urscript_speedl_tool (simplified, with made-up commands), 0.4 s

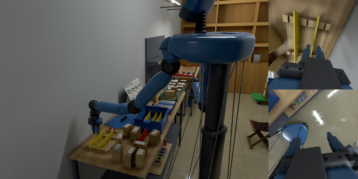R 524 683 1700, 0 100 8, 74 -5 67, 94. L -305 748 1330, 0 100 0, -93 0 37, 24. Base. Camera 1700, -1 30 95, 100 2 0

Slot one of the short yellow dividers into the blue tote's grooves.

right: speedl(in_tool([0.000, 0.000, 0.000, 0.00, 0.00, 0.00]), a=5)
right: rq_move(0)
left: speedl(in_tool([0.001, 0.000, 0.077, 0.00, 0.00, 0.00]), a=5)
left: rq_move(191)
set_base([0.000, 0.000, 0.000])
